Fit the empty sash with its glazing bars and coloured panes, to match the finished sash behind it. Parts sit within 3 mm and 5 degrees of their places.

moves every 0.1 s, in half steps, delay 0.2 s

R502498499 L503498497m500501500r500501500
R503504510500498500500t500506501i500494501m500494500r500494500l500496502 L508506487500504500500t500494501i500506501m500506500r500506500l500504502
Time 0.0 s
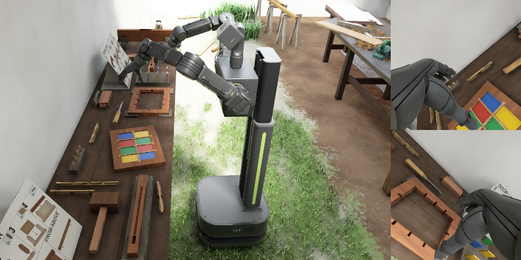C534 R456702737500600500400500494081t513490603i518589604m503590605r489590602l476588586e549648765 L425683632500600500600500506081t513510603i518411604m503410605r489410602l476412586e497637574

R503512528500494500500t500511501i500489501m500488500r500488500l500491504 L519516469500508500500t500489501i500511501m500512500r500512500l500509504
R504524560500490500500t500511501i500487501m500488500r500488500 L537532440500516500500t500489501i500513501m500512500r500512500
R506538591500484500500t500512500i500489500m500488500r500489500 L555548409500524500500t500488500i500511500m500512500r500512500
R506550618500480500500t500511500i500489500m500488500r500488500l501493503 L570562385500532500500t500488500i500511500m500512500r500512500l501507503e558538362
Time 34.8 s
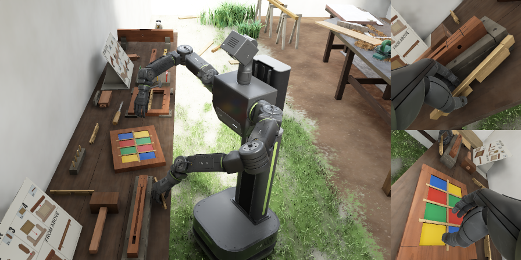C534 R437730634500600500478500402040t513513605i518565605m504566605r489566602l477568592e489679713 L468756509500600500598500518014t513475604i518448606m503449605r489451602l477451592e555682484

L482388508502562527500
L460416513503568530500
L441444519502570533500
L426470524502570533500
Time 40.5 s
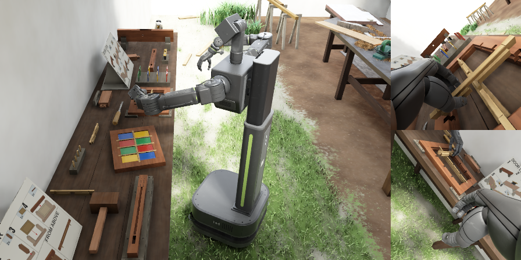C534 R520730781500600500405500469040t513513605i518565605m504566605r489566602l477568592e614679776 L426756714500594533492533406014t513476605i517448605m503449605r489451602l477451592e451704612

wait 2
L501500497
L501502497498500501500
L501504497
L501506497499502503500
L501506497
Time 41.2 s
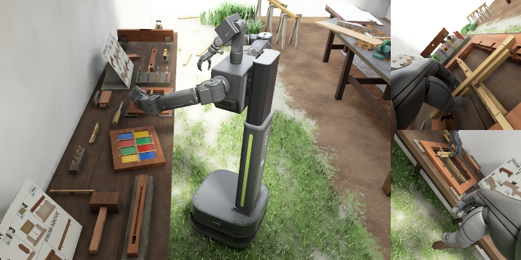C534 R520730781500600500405500469040t513513605i518565605m504566605r489566602l477568592e614679776 L426757714500594533492533406014t513476605i517448605m503449605r489451602l477451592e451705612

L501506497
L502504499500500500500
L502506499
L502506499
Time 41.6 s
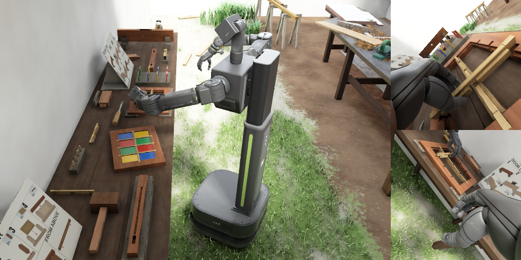C534 R520730781500600500405500469040t513513605i518565605m504566605r489566602l477568592e614679776 L426758714499595533491532406014t513476605i517448605m503449605r489451602l477451592e451705613

L503506497
L503502497
L505500496
hold
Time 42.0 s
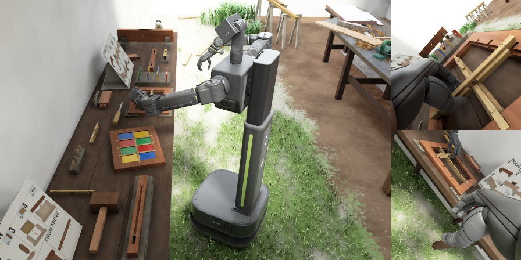C534 R520730781500600500405500469040t513513605i518565605m504566605r489566602l477568592e614679776 L426759714500595533491532406014t513476605i517448605m503449605r489451602l477451592e451706613

L503500495
L501502496496500499500
L500502494491500499500
L501502497481500500500
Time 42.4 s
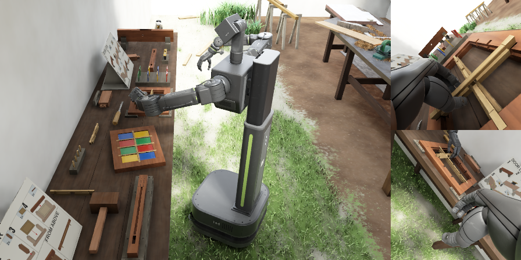C534 R520730781500600500405500469040t513513605i518565605m504566605r489566602l477568592e614679776 L427760714500595533491532406014t513476605i517448605m503449605r489451602l477451592e451706613

L500502500466500498500
L501502504456500500500t499491497r501503499
L500502506451500499500
L499502504458500501500e497452570
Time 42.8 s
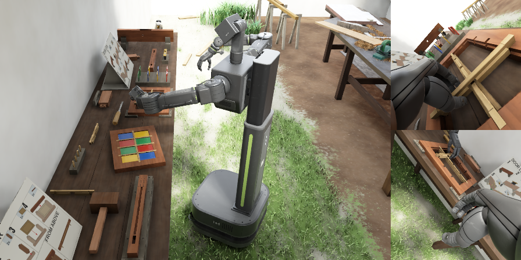C534 R520730781500600500405500469040t513513605i518565605m504566605r489566602l477568592e614679776 L427760713500597525491525403014t513475605i517448605m503449605r489451603l477451592e451703615

L501498502
hold
hold
hold
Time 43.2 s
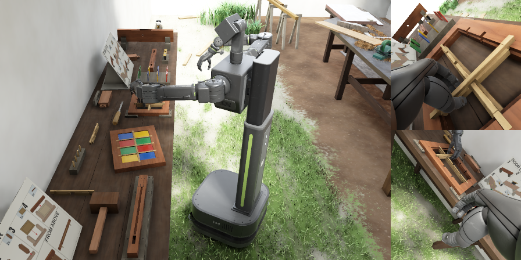C534 R520730781500600500405500469040t513513605i518565605m504566605r489566602l477568592e614679776 L427761714501600502491502400014t512475604i517448605m503449605r490451603l477451592e450695625

hold
L501500497
L502502499497500499500
L502506499496500499500
L501506497
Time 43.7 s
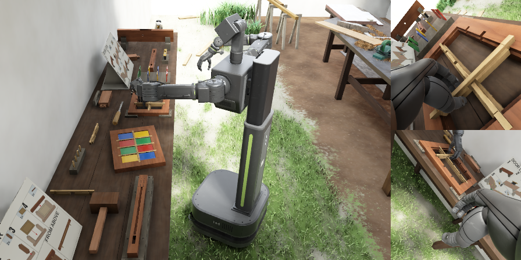C534 R520730781500600500405500469040t513513605i518565605m504566605r489566602l477568592e614679776 L427761714500600500491500400014t512475604i517448605m503449605r490451603l477451592e450694626

L501506496
L501504497
L501504497
L501506497
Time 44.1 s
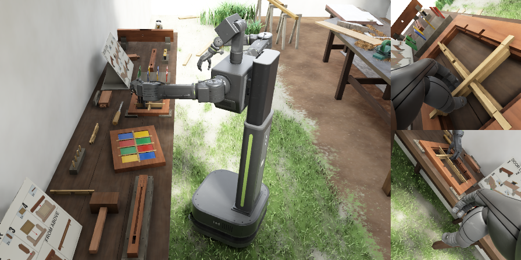C534 R520730781500600500405500469040t513513605i518565605m504566605r489566602l477568592e614679776 L427762714501600498491498400014t512475604i517448605m503449605r490451603l477451592e450694627

L501508497
hold
L501504497
hold
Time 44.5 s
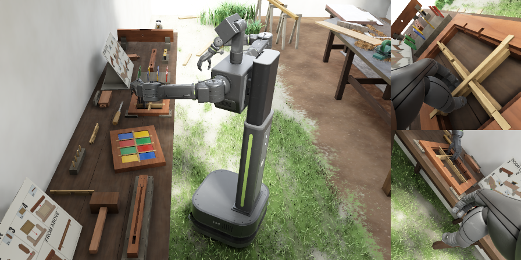C534 R520730781500600500405500469040t513513605i518565605m504566605r489566602l477568592e614679776 L427763714501600498491498400014t512475604i517448605m503449605r490451603l477451592e450695627

hold
Lt500493498i500503499r500502499
Lt500498500i500501500m500501500r500501500
Lt500501500i500499500m500499500r500499500l500499500
Lt500501500i500499500m500498500r500498500l500498500
Lt500502500i500498500m500498500r500498500l500497500
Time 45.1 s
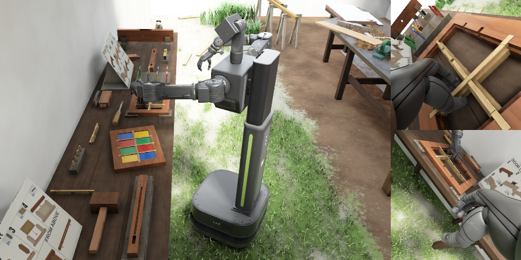C534 R520730781500600500405500469040t513513605i518565605m504566605r489566602l477568592e614679776 L427764714500600498491498400015t513476605i517448605m503449605r490451603l477451592e450695627

Lt500502500i500497500m500497500r500497500l500497500
Lt500505500i500494500m500493500r500493500l500493500
Lt500504500r500491500l499489500
Ll500492500
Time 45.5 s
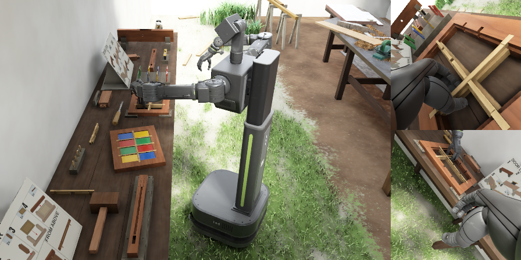C534 R520730781500600500405500469040t513513605i518565605m504566605r489566602l477568592e614679776 L427764714501600498491498400020t512478605i517445605m503446605r490448603l477448592e450695627

Ll501494500
Ll501498500
hold
hold
hold
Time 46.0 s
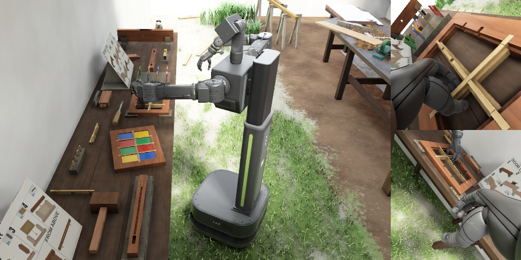C534 R520730781500600500405500469040t513513605i518565605m504566605r489566602l477568592e614679776 L427764714501600498491498400029t512482605i517440605m503440605r490440603l477438592e450695627

L501474497500498500500t500501500i501498500m500498500r500498499l500498500
L501444497500496500500
L499400496500484500500e494434481
L493372490501470502500e497408470
L469378462501450502500e499398452
L441404427501434502500e504408434
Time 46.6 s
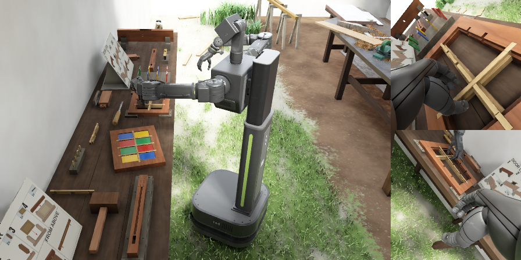C534 R520730781500600500405500469040t513513605i518565605m504566605r489566602l477568592e614679776 L427757714501600498493498400031t512482604i518439605m503439605r490438602l477436592e450691626

L412442396502422499500e508424426
L393470377502418499500
L386488367502416499500
L383494363500416500500e508488434
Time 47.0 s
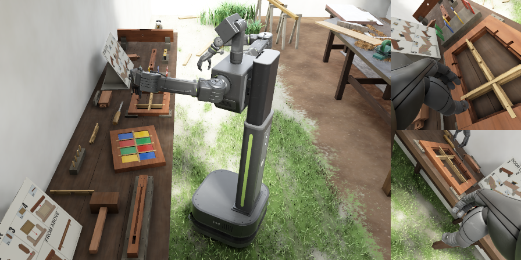C534 R520730781500600500405500469040t513513605i518565605m504566605r489566602l477568592e614679776 L419741706500600498524498403031t512482604i518438605m503438605r490438602l477436592e450676617

L383498363501416502500e507508437
L383498363501416502500e504518448
L380500362501416502500e503518463
L380500362501416502500
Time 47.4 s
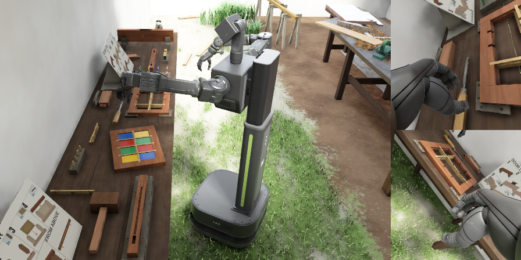C534 R520730781500600500405500469040t513513605i518565605m504566605r489566602l477568592e614679776 L401739685501600499564499423031t512482604i518438605m503438605r490438602l477436592e451672606

L380500362499414503500e499524490
L383504365499416503500e496526506
L396522378499420503500
L415546399499428503500
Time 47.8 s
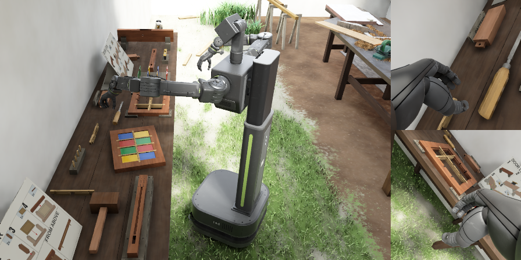C534 R520730781500600500405500469040t513513605i518565605m504566605r489566602l477568592e614679776 L383739665501600500591499458031t512482604i518438605m503438605r490438602l477436592e452675600

L445560434498448501500
L472562465
L491546486
L499526496
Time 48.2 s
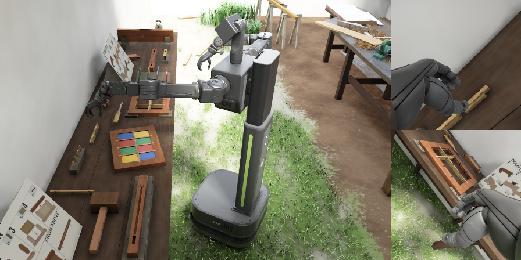C534 R520730780500600500405500469040t513513605i518565605m504566605r489566602l477568592e614679776 L368744648500600501600500497031t512482604i518438605m503438605r490438602l477436592e450680604

hold
hold
hold
L502522499501498502500i500501500m500501500r500501500l500501500
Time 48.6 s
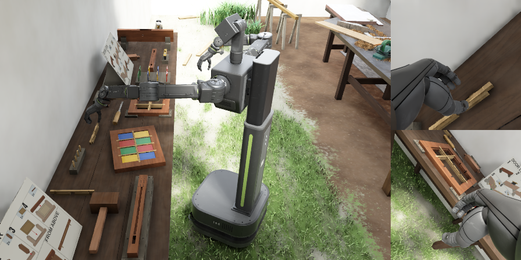C534 R520730780500600500405500469040t513513605i518565605m504566605r489566602l477568592e614679776 L366750646500600500600500502031t512482604i518438605m503438605r490438602l477436592e450684606

L503542501
L503558503
L503560503
L503556501t500499500
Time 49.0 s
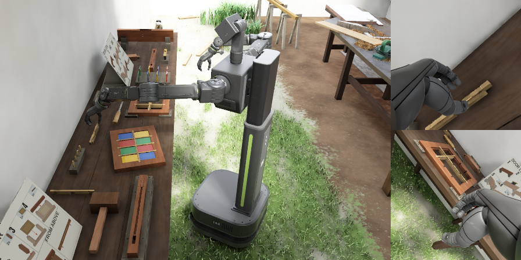C534 R520730781500600500405500469040t513513605i518565605m504566605r489566602l477568592e614679776 L366754647500600500600500503031t512483604i518439605m503439605r490438602l477437592e450685606

L502548499
L502534499
hold
hold
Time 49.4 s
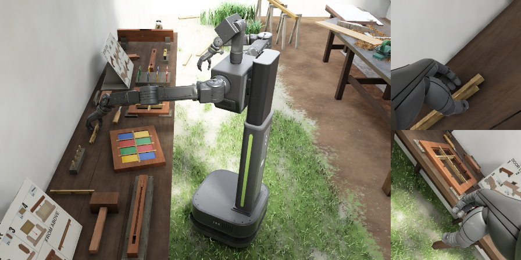C534 R520730781500600500405500469040t513513605i518565605m504566605r489566602l477568592e614679776 L366763647500600500600500503030t512482604i518439605m503439605r490439602l477437592e449690609

Lt500497500i500503500m500502500r500502500l500502500
Lt500495500i500505500m500504500r500504500l500504500
Li500505500l500504500
Lt500495500i500505500m500504500r500504500l500505500
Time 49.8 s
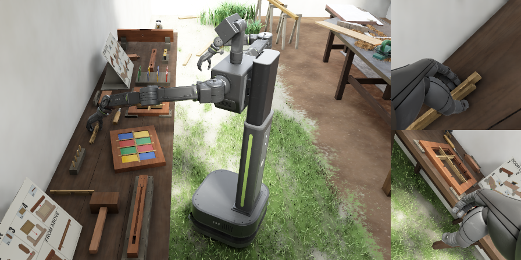C534 R520730781500600500405500469040t513513605i518565605m504566605r489566602l477568592e614679776 L366764647500600500600500503027t512480604i518441605m503440605r490440602l477438592e449692610

Lt500496500i500505500m500504500r500504500l500505500
Lt500496500i500505500m500504500r500504500l500505500
Lt500496500i500506500m500504500r500504500l500506500
Lt500501500i500501500m500504501r500504500l500506500
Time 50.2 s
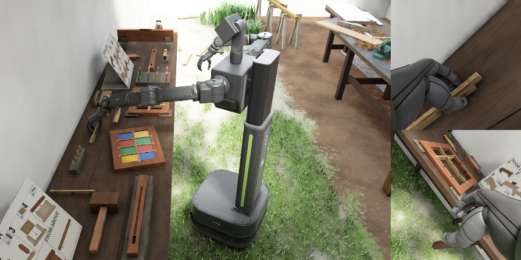C534 R520730781500600500405500469040t513513605i518565605m504566605r489566602l477568592e614679776 L366764647500600500600500503017t512475605i518446606m503445605r490445602l477444592e449692610

Lt500497499i499503499m501500500r500506500l500505500
Lt501492497i499504498m501500499r500506500
Lt501487497i499506498m500500499r500499500
Lt501488497m500501499r500501500
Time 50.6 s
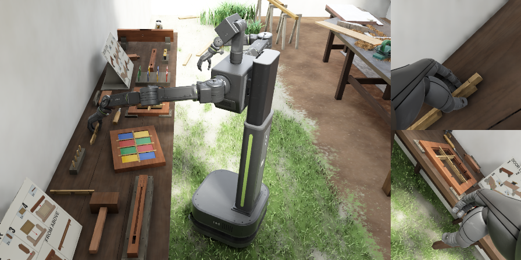C534 R520730781500600500405500469040t513513605i518565605m504566605r489566602l477568592e614679776 L366764647500600500600500503016t512476605i518448606m503448606r490449602l476451592e449692610

hold
Lt500491497i500507498r500501499
Lr500502499
hold
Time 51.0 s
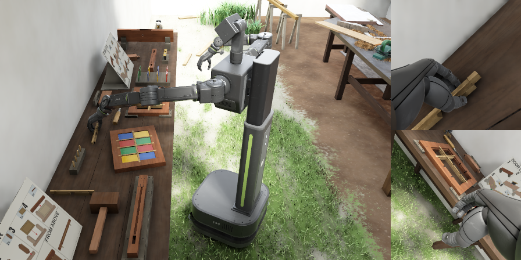C534 R520730781500600500405500469040t513513605i518565605m504566605r489566602l477568592e614679776 L366764647500600500600500503014t513474605i517448606m503447605r489449603l477451592e449692610

hold
hold
hold
L503498497
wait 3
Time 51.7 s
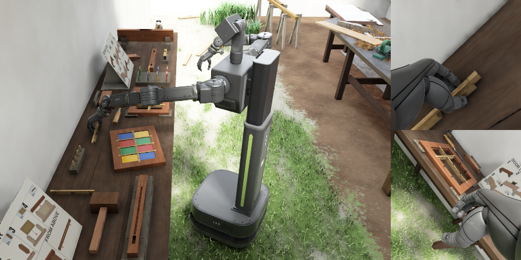C534 R520730781500600500405500469040t513513605i518565605m504566605r489566602l477568592e614679776 L366764647500600500600500503014t513474604i518448606m504447605r489449602l477451592e449692610

L502498499
Lt499491498
hold
L502494499
L502478499e500484500
L504458499e498470494
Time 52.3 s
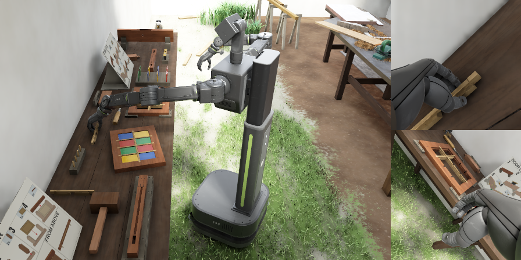C534 R520730781500600500405500469040t513513605i518565605m504566605r489566602l477568592e614679776 L366764647500600500600500503014t512475604i518448606m504447605r489449602l477451592e449692610

L504432499500504500500
L506410500503512501500
L517388513503526503500
L536380533506540506500
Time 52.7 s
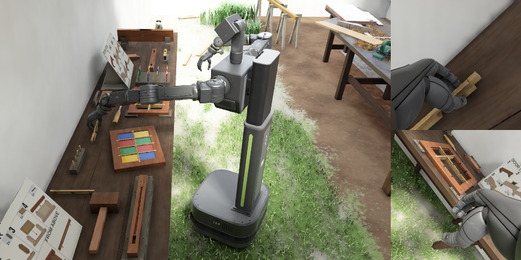C534 R520730781500600500405500469040t513513605i518565605m504566605r489566602l477568592e614679776 L367759647500600500600500503014t512475605i518448606m504447605r489449602l477451592e449688608

L566404563507550510500e516446440
L595440593508558512500e516460451
L614474614508562512500e512474467
L624492624509564510500e507490481
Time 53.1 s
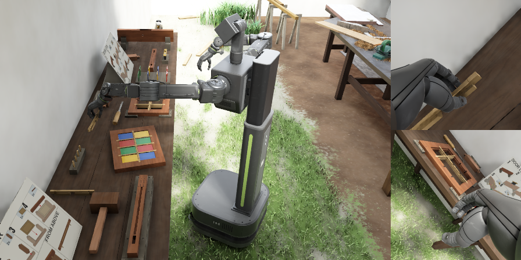C534 R520730780500600500405500469040t513513605i518565605m504566605r489566602l477568592e614679776 L370743651497600503599504486014t512475605i518448606m504447605r489449602l477451592e451679600

L627498627509564510500e503494495
L627500627509564510500e498500507
L627500627510564511500e494500521
L628500629510564511500
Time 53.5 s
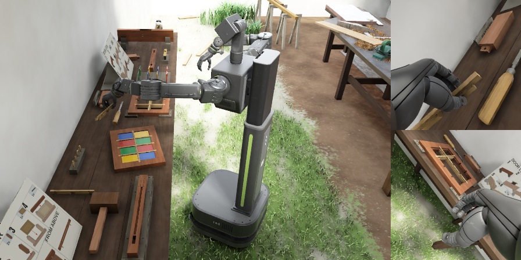C534 R520730781500600500405500469040t513513605i518565605m504566605r489566602l477568592e614679776 L388739670492599508588511455014t512475605i518448606m504447605r489449602l477451592e453676595

L628502629510564511500
L628502629509564510500
L627500627509564510500e488506561
L627502627509564510500e488502575
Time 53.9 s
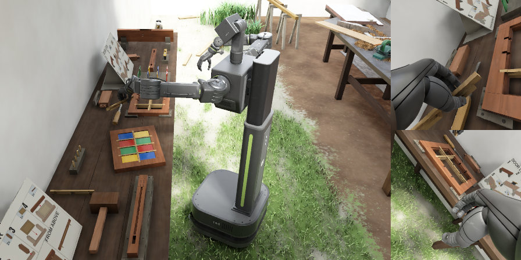C534 R520730781500600500405500469040t513513605i518565605m504566605r489566602l477568592e614679776 L407739690489598516567519429014t512475605i518448606m504447605r489449602l477451592e452676599

L627502627510564511500e491500583
L627504627512564511500e494498599
L621514623512564511500
L612532613509564510500
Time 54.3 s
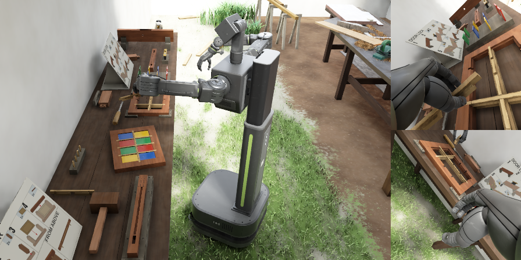C534 R520730781500600500405500469040t513513605i518565605m504566605r489566602l477568592e614679776 L426739710491597524539525411014t512475605i518448606m504447605r489449602l477451592e450677609

L583562581509554508500
L549584547506540506500
L521586519506524504500
L507574502
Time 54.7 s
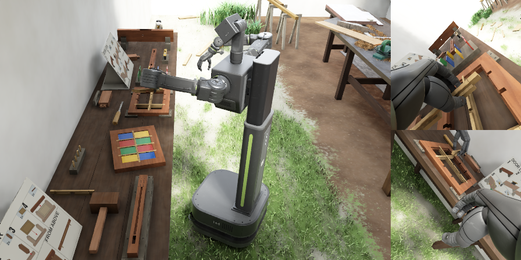C534 R520730781500600500405500469040t513513605i518565605m504566605r489566602l477568592e614679776 L444743728495595531506531405014t512475605i518448606m504447605r489449602l477451592e450676626

L503546497
L503524497
hold
hold
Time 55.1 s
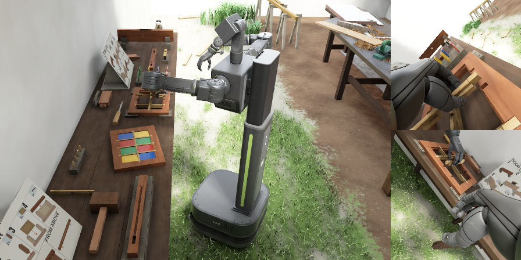C534 R520730781500600500405500469040t513513605i518565605m504566605r489566602l477568592e614679776 L446755731496594533496533406014t512475605i518448606m504447605r489449602l477451592e450683631

hold
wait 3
L499502498499498498500t499491497i500505498r501503499
L497506499500496494500
L497508499
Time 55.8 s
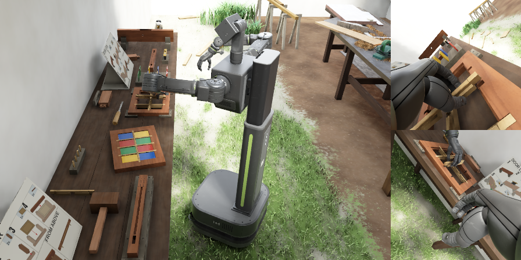C534 R520730781500600500405500469040t513513605i518565605m504566605r489566602l477568592e614679776 L446757731496594534496533406014t512475605i518448606m504447605r489449602l477451592e450685630

L499508498
L501506497
L501504497
L501504497
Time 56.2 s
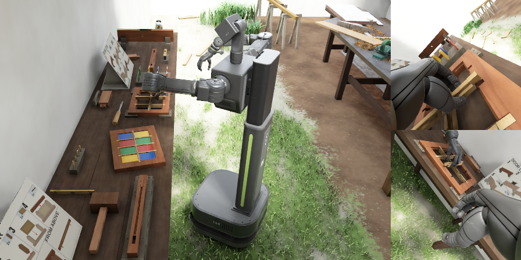C534 R520730781500600500405500469040t513513605i518565605m504566605r489566602l477568592e614679776 L446758731498594533498533406014t512475604i518448605m504447605r490449602l477451592e450685631

L501504497
L501504497
L499502498
L497500497
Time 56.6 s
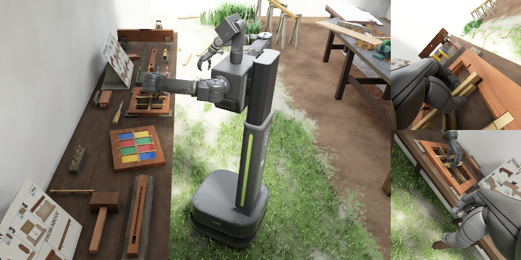C534 R520730781500600500405500469040t513513605i518565605m504566605r489566602l477568592e614679776 L446759731498594533498533406014t512475604i518448605m504447605r490449602l477451592e450686631

L495500497
L496500495
L500502494496500499500
L503504495489500499500
